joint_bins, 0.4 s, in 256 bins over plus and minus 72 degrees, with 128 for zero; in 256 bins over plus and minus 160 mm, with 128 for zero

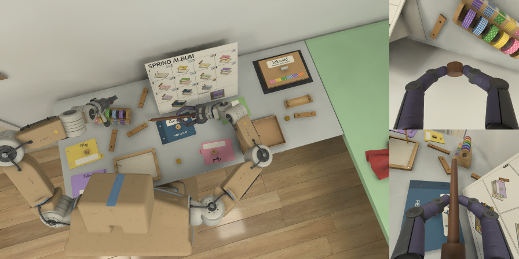R joints 76 48 -69 84 -55 39 120, 458 -150 81, 1 90 -44, 97 11 24, 9, tips 0 -13 145, 0 12 146. L joints 141 21 -116 106 -61 8 113, 497 153 196, 53 -9 -84, -36 87 -33, 21, tips 0 21 145, 0 -17 145. Torso joints 387. Base. Camera 101 -214 1264, 24 -1 -97, 0 -100 1

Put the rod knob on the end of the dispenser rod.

104 124 136 152 158 87 123 0 128 128 128 128 128 128 115 166 124 110 144 151 120 12 128 128 128 128 128 128 128 128 128 128
